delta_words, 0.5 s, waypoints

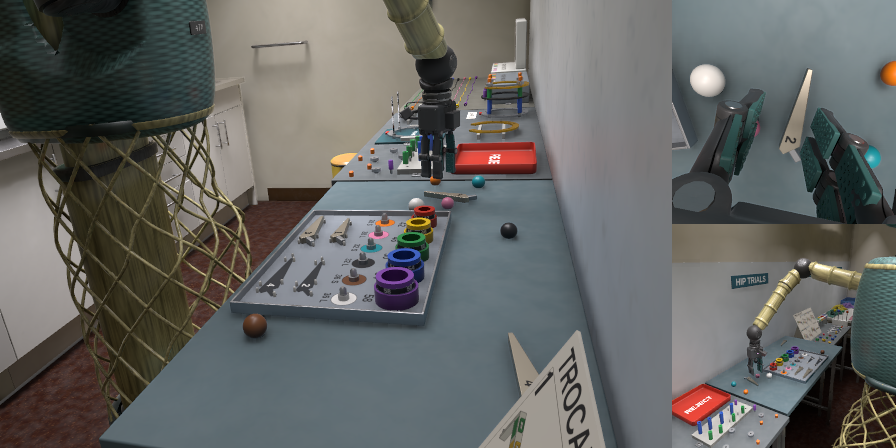R 204 350 1232, -1 100 0, 64 1 77, 46. Base. Camera 431, -3 35 93, 100 9 0

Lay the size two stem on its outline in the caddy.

R right 17 down 7 away 11 ccw 3 B500500500
